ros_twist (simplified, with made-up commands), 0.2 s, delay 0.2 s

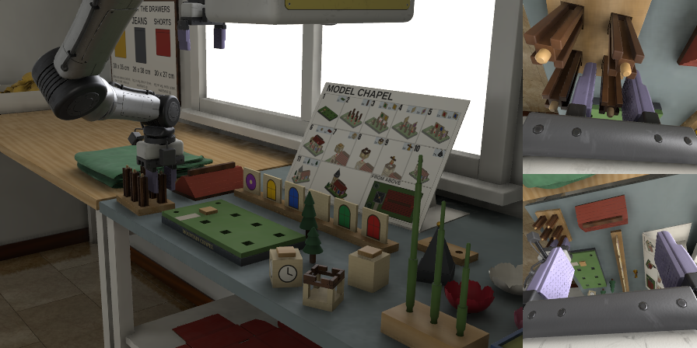R 640 -200 358, 0 0 -100, 0 -100 0, 94. L 472 25 57, 1 0 -100, -7 -100 0, 31. Base. Camera -781 705 459, 76 -59 -26, -61 -79 1

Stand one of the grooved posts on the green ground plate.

right_twist: {linear: {x: 0.000, y: 0.000, z: 0.000}, angular: {x: 0.00, y: 0.00, z: 0.00}}
right_gripper: {position: 0.094}
left_twist: {linear: {x: 0.000, y: 0.000, z: 0.000}, angular: {x: 0.00, y: 0.00, z: 0.00}}
left_gripper: {position: 0.000}
cmd_vel: {linear: {x: 0.000, y: 0.000}, angular: {z: 0.00}}
